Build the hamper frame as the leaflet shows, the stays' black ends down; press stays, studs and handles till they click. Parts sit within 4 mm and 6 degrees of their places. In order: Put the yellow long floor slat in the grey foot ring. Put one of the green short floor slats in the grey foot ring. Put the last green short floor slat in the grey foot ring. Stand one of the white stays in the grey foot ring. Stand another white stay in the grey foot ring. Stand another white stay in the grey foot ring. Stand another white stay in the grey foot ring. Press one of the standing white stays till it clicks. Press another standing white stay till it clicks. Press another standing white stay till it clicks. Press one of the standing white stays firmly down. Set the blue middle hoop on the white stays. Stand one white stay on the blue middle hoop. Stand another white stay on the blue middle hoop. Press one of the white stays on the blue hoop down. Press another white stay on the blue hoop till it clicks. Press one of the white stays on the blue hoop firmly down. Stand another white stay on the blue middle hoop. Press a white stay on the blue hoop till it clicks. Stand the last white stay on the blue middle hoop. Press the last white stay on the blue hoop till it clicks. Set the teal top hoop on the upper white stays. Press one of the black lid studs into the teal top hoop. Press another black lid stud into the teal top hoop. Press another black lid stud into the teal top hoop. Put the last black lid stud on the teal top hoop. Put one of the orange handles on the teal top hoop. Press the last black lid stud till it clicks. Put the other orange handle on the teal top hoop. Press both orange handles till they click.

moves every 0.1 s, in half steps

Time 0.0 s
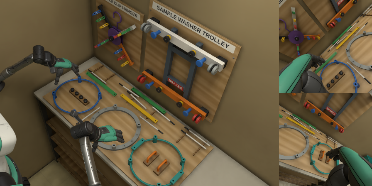C548 R480777431500600500582500557096t515488623i521606624m504606625r487607622l472604602e478760338 L428778525501600500418501443096t515512623i521394624m504394625r487393622l472396602e338778512

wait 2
Ri501500500r500489501l500498501
Ri502500500m501500500r500458494l502476507
Ri502500500m502500500r502437467l506446496
Rm502500500r503450448l507439468
Rl505462455
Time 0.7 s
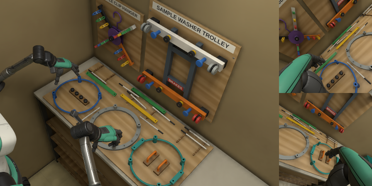C548 R480777431500600500582500557096t515488623i523605624m506606625r489543590l477549597e478760338 L428778525501600500418501443096t515512623i521394624m504394625r487393622l472396602e338778512

Rl501489465
Rl500500486
Rr500501495l501500495 Lm500501500r500501500
Rl501501497 L515504492t500494501i500506501m500506500r500506500l500504502
Rl500501497 L542512481501502499500t500489501i500511501m500512500r500512500l500509504
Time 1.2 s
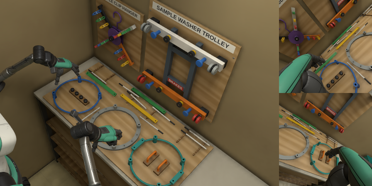C548 R480777431500600500582500557096t515488623i523606624m506606625r490540567l479538561e478760338 L429778524501600500418501443096t515511623i521396625m504396625r488395622l472397603e339779512

Rl500501499 L572524466501502496500t500488501i500512501m500512500r500512500
L597534453500504494500t500487500i500512500m500512500r500512500l500504502
L586550441505508488500t500488500i500511500m500512500r500512500l501506503
L551568433513510480500t500488500i500511500m500512500r500512500l501510503
L525566434515510478500t500488500i500511500m500512500r500512500l500515502
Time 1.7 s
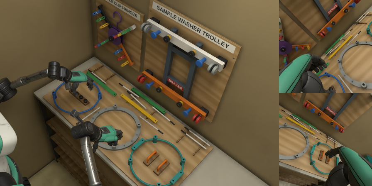C548 R481777431500600500582500557096t515488623i523606624m506606625r490540566l479539560e478760339 L450790511510599505415511448060t515491624i521416626m504416625r488416622l473409609e350787510

L523548445512508484500t500489500i500511500m500512500r500512500l500514501
L521526465507504490500t500490500i500510500m500507500r500506500l500511500
L512512484t500497500i500506500m500505500r500505500l500505500
Lt500498500i500503500m500503500r500503500l500504500
Li500502500m500501500r500503500
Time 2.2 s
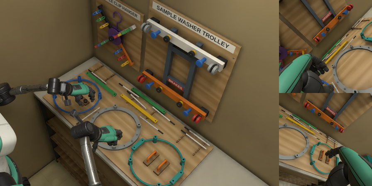C548 R481777431500600500582500557096t515488623i523606624m506606625r490540566l479539560e478760338 L454796502519598510415521452036t515479624i521429626m504428625r488428622l472425609e349792508

R497498500 Lt501487497i500508498m500504499
Lt500498500i500501500m500501500
Li500498500
B504499502
B510497505
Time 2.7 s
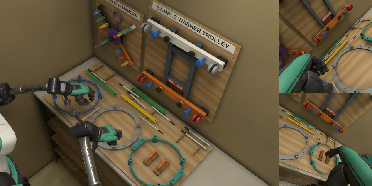C548 R480777431500600500582500557096t515488623i523606624m506606625r490540566l479539560e479760339 L454796503519598510415521452031t515476624i521430625m504430625r488429622l473427609e349792508

B516494509
B521492512
B527490514
B531489517
B534488519
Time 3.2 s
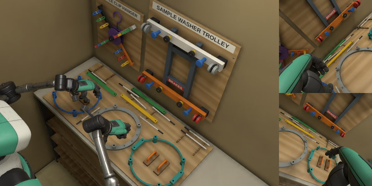C548 R491777440500600500579500561096t515488623i523606624m506606625r490540566l479539560e494760348 L461796510518598511417521448032t515477624i521430625m504430625r488429622l473427609e356791511

L501500501 B537487520
B538487520
B538487521
B537487520
B535488519
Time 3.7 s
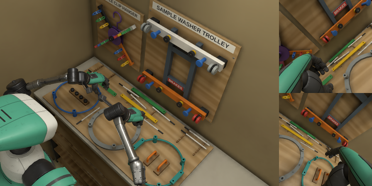C548 R508777456500600500574500567096t515488623i523606624m506606625r490540566l479539560e517760364 L472796524517598512422521442032t515477624i521430625m504430625r488429622l473427609e368791516

B532489517
B528490516
B523492513
B517494510
B512496506
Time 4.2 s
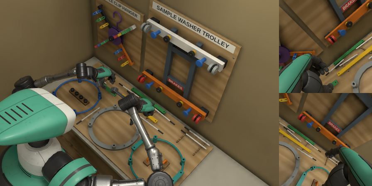C548 R519777468499600500570501571096t515488623i523606624m506606625r490540566l479539560e533760377 L479797534516598513425521437032t515477624i521430625m504430625r488429622l473427609e375791520

hold
hold
hold
hold
hold
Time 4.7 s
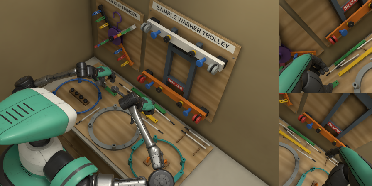C548 R519777469500600500570500571096t515488623i523606624m506606625r490540566l479539560e534760378 L479796535517598513425521437032t515477624i521430625m504430625r488429622l473427609e376791521

hold
R500496500 L500496500
R498480497e497486500 L499480498e510504490
R496462498502500499500e493470498 L498462497502500499500e517500480
R499456498e490460497 L499454498e516490475
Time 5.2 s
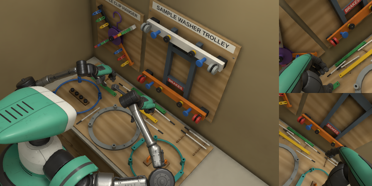C548 R519772469500600500570500571096t515488623i523606624m506606625r490540566l479539560e533756378 L480792535517598513425522437032t515477624i521430625m504430625r488429622l473427609e378792519

R499464498e492462496 L497464500e514488475
R501476502e493474498 L500478500e513498478
R502494503498500501500 L501496502498500501500e514510482
Le511512492
hold
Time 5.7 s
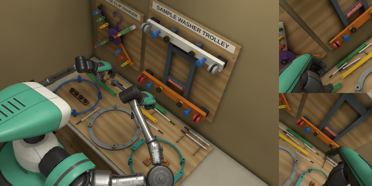C548 R519768469499600500570500571096t515488623i523606624m506606625r490540566l479539560e532751378 L479787535517598513425521437032t515477624i521430625m504430625r488429622l473427609e381792514

hold
L500496500
R499498498 E500503
E499520
E497547
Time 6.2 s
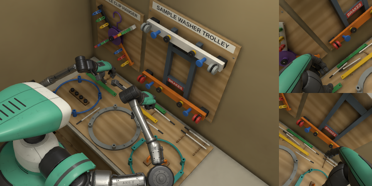C548 R519767469500600500570500571096t515488623i523606624m506606625r490540566l479539560e532751378 L480787535517598513425521437032t515477624i521430625m504430625r488429622l473427609e381792514

E495567
E495568
E497548
hold
hold
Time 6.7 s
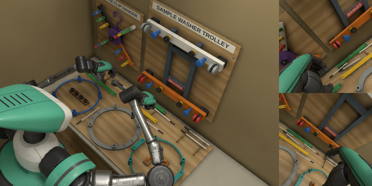C548 R519767469500600500570500571096t515488623i523606624m506606625r490540566l479539560e532751378 L480787535517598513425521437032t515477624i521430625m504430625r488429622l473427609e381792514

hold
hold
hold
hold
R489500506504498505500t500503501i500494501m500497500 L483520514
R479500512507496512500t500508501i500489501m500492500 L468544530
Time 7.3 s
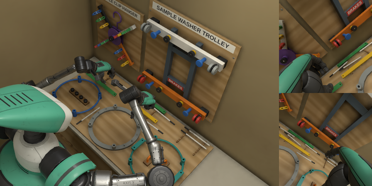C548 R517768470497600502569501572096t515489623i523601625m506605625r490540566l479539560e532751378 L477790537516598513425521437032t515477624i521430625m504430625r488429622l473427609e379792514

R473500514510496515500t500512501i501486501m500488500 L453564544
R467498516511496517500t500512500i501488500m500488500 L447572552
R443494524518494532500t500511500i500489500m500488500 L452564545
R418486534527490550500t500512500i500489500m500488500 L465548533501500502500
R399470536531490565500t500514500i500488500m500488500 L482524516
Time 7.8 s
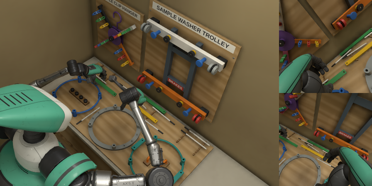C548 R501765478465592517563509577059t515509624i524581626m506585625r490540566l479539560e532756379 L466806548516598513425521437032t515477624i521430625m504430625r488429622l473427609e362795510

R389454534534492575500t500512500i500488500m500488500 L494508505
R395438524531494582500t500510500i500495500m500488500
R403424515528494585500t500508500i500495500m500495500
R418412506524494585500t500502500m500495500 L502498499
R435404498520494586500t500503500
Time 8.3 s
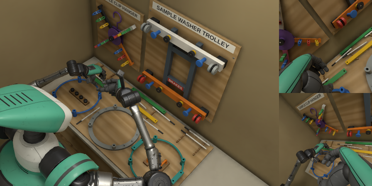C548 R473744483412536531543530585035t515521624i524571626m506572625r490540566l479539560e531767381 L466806548516598513425521437032t515477624i521430625m504430625r488429622l473427609e361795509

R454396490516496589500t500504499i500497499m500496499r500500499l500500499
R472392487512496590500t501517496i499491498m500492497r500500497l500500498
R491392482509494589500t500502500i500498500m500499500r500499500l500500499
R508394478508494588500t500496501i500503501m500502501r500500501l500500501
R527398476506494589500l500500501
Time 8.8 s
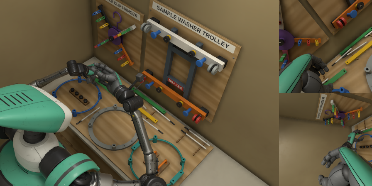C548 R469712478414458528508544590028t515526624i524569625m506569625r490540566l479539559e527779383 L466806548516598513425521437032t515477624i521430625m504430625r488429622l473427609e361795509

R543404474504492589500
R562414472504490589500m500501500
R575424472502490590500
R589438474501490588500
R597450475501488588500
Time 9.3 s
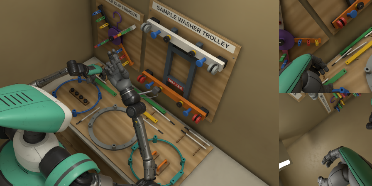C548 R491690471470407522467531589032t515523624i524570626m506570625r490540566l479539560e525786380 L466806548516598513425521437032t515477624i521430625m504430625r488429622l473427609e361795509

R605468476501488588500
R611482476500488587500
R615500478501488586500
R615514478502488587500
R612534481502488587500
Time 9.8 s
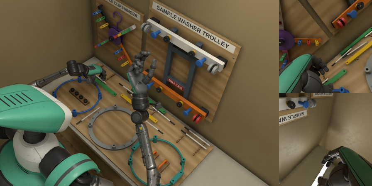C548 R525689465545414523445493583032t515523624i524570626m506570625r490540566l479539560e527781368 L466806548516598513425521437032t515477624i521430625m504430625r488429622l473427609e361795509

R608548482501488586500
R602564484502488587500
R594578484502490587500
R583590483502492587500
R574600480502492587500e491504466
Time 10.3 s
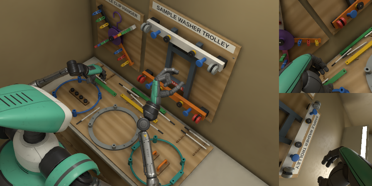C548 R552711460592472529460450577032t515523624i524570626m506570625r490540566l479539560e525783359 L466806548516598513425521437032t515477624i521430625m504430625r488429622l473427609e361795509

R560612479502494587500e490504465
R548620477501496588500
R531624475500500587500
R515626470500502587500
R497628467498504588500
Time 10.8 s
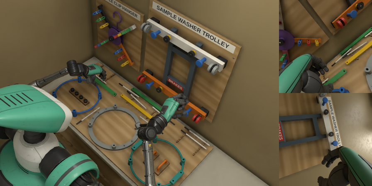C548 R561748454582548531509435576032t515523624i524570626m506570625r490540566l479539560e521785349 L466806548516598513425521437032t515477624i521430625m504430625r488429622l473427609e362795510

R483628462494506586500
R468624456491508586500
R458616449490510581500
R452598451490510571500
R454576457489508560500
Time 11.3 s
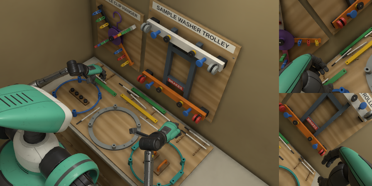C548 R549781441530593521554465577032t515523624i524570626m506570625r490540566l479539560e515790342 L466806548516598513425521437032t515477624i521430625m504430625r488429622l473427609e362795510

R463552466489506544500
R473534475491504530500
R485516487494502515500
hold
R500500500
hold
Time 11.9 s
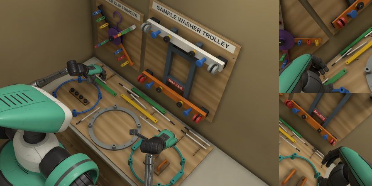C548 R544787436512598516561480577032t515523624i524570626m506570625r490540566l479539560e512792340 L466806548516598513425521437032t515477624i521430625m504430625r488429622l473427609e362795510

R501500502t500502500i500499500m500499500 L498500501
R500502510t500506499i500496499m500497499r500500499 L490504510498498501500
R497508525500502500500t500501500i500499500m500499500r499500500 L482508519495494504500
R494518553498502501500r499500500 L473512531492486506500
R491528579497502502500r500500501 L467516539489480509500
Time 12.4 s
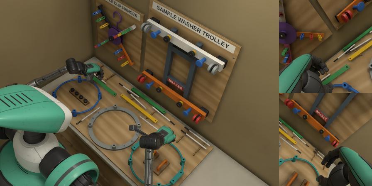C548 R543790444512598515562481576029t515525624i524569626m506569625r490540566l478539560e515791344 L461808553512599510429515431032t515477624i521430625m504430625r488429622l473427609e361794510

R485538598495502504500 L463522547486478511500
R480544607495502504500 L458524551483476511500
R474550609494502502500 L457522552485478510500
R469556606494502502500 L455520553489480509500
R462560601495502504500 L455518553492482509500
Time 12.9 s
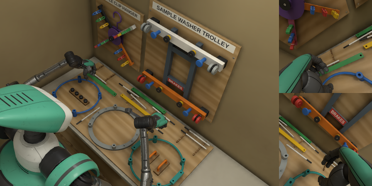C548 R536804472508599508564489576029t515525624i524569626m506569625r490540567l478539560e518797372 L449815567502600498444499417032t515477624i521430625m504430625r488429622l473427609e361792511

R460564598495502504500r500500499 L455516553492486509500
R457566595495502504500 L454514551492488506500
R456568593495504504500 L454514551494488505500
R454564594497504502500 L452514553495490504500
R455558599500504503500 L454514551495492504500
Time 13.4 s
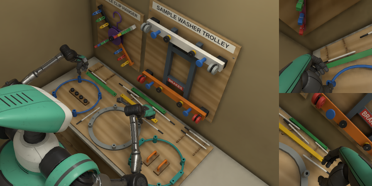C548 R526820495504600503566495575029t515525624i524569626m506569625r490540566l478539560e511802395 L438819580497600492453491412032t515477624i521430625m504430625r488429622l473427609e361790513

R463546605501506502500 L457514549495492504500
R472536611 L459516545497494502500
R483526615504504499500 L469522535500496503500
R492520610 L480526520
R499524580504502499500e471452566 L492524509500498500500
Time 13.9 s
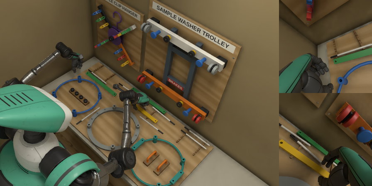C548 R519830527503600503569495572029t515525624i524569626m506569625r490540566l479539560e498795421 L428825591495599489458487410032t515477624i521430625m504430625r488429622l473427609e362789513

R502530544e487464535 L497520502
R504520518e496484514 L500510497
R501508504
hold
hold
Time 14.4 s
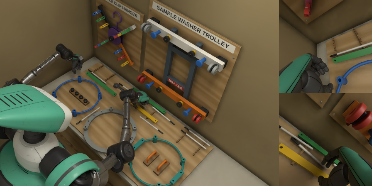C548 R520834531504600505569494572029t515525624i524569626m506569625r490540566l479539560e497790425 L428827590495599488458487410032t515477624i521430625m504430625r488429622l473427609e362789513

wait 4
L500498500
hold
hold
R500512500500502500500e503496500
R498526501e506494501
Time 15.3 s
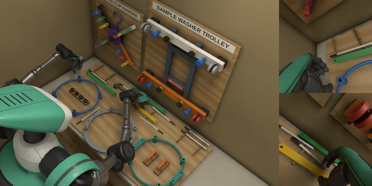C548 R520836531504600505570494571029t515525624i524569626m506569625r490540566l479539559e497789425 L428827590495599488458487410032t515477624i521430625m504430625r488429622l473427609e362789513

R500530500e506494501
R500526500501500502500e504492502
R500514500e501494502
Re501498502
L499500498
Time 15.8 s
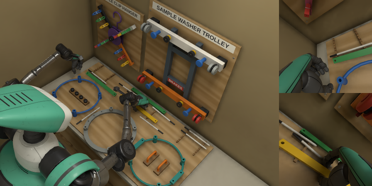C548 R520841531503600505570494571029t515525624i524569626m506569625r490540566l479539559e498788426 L428827590495599488458488410032t515477624i521430625m504430625r488429622l473427609e362789513

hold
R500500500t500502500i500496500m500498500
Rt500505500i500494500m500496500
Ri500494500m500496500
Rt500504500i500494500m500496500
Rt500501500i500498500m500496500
